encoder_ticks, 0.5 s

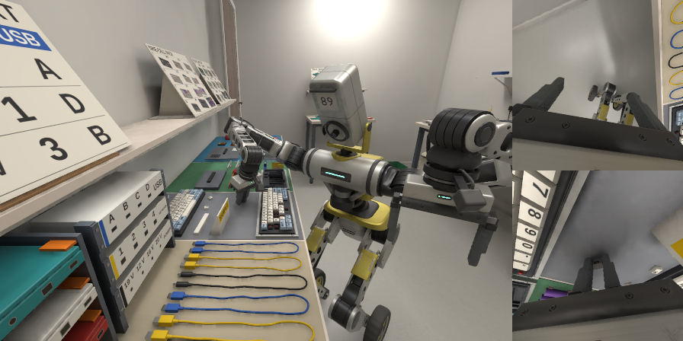R joints 133 46 -119 121 -72 98 -26, 354 -248 820, 0 -35 -94, 100 1 0, 17. L joints 150 55 -126 90 -58 106 -140, 400 340 954, 0 0 -100, 19 -98 0, 110. Torso joints 164. Base. Camera 865 384 1239, -64 -68 -35, -72 69 -4
3557,2576,694,3428,1224,3165,1755,17,3757,2672,609,3068,1383,3257,453,110,164,0,0,2048

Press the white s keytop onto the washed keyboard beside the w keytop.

3571,2576,707,3416,1241,3185,1744,12,3757,2672,609,3068,1383,3257,453,110,164,0,0,2048
